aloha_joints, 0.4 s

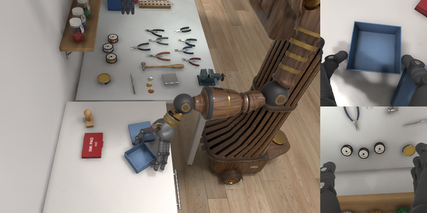R joints 53 0 62 0 -115 -90, 699 -237 1115, 0 0 -100, 0 100 0, 126, tips 0 -75 145, 23 74 147, 0 74 147, -23 74 147. L joints 9 19 82 -8 -55 131, 627 472 898, 57 40 -72, 57 -82 0, 91, tips 0 57 145, 23 -83 143, 0 -51 147, -23 -83 143. Torso joints 907. Camera 669 1009 1782, -9 -65 -75, -100 7 7
[0.154, 0.331, 1.426, -0.142, -0.958, 2.283, 0.72, 0.000, 0.057, 0.145, 0.023, -0.083, 0.143, 0.000, -0.051, 0.147, -0.023, -0.083, 0.143, 0.932, 0.000, 1.079, 0.000, -2.010, -1.569, 1.00, 0.000, -0.075, 0.145, 0.023, 0.074, 0.147, 0.000, 0.074, 0.147, -0.023, 0.074, 0.147, 0.907]

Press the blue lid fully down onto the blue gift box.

[0.123, 0.286, 1.595, -0.147, -1.074, 2.216, 0.91, 0.000, 0.068, 0.145, 0.023, -0.100, 0.131, 0.000, -0.066, 0.147, -0.023, -0.100, 0.131, 0.932, 0.000, 1.077, 0.001, -2.009, -1.570, 1.00, 0.000, -0.075, 0.145, 0.023, 0.074, 0.147, 0.000, 0.074, 0.147, -0.023, 0.074, 0.147, 0.907]
